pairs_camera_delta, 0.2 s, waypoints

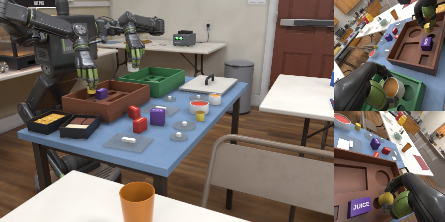R -305 -105 1234, 0 95 33, 44 29 -85, 24, tips 16 27 125, 24 66 125, 6 67 125, -10 43 56, -22 42 51. L -160 -225 1450, 1 94 34, -44 -30 84, 45, tips 15 -15 124, 24 -75 126, 6 -74 125, -10 -43 56, -22 -42 50. Base. Camera 417, -1 -94 -34

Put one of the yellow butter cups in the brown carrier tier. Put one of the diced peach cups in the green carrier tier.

R: position x=+1 y=+2 z=-1 rotation rx=+0.1 ry=+0.0 rz=+0.1 grip=-15 thumb thumb_x=+1 thumb_y=+20 thumb_z=-6 index index_x=-1 index_y=-8 index_z=-2 middle middle_x=+0 middle_y=-12 middle_z=-5 ring ring_x=+0 ring_y=+0 ring_z=+0 little little_x=+1 little_y=-1 little_z=+1 | L: position x=+1 y=+1 z=-1 rotation rx=+0.1 ry=+0.0 rz=+0.1 grip=-15 thumb thumb_x=+1 thumb_y=-22 thumb_z=-4 index index_x=-1 index_y=+11 index_z=-2 middle middle_x=+0 middle_y=+11 middle_z=-3 ring ring_x=+0 ring_y=+1 ring_z=+0 little little_x=+1 little_y=+1 little_z=+1
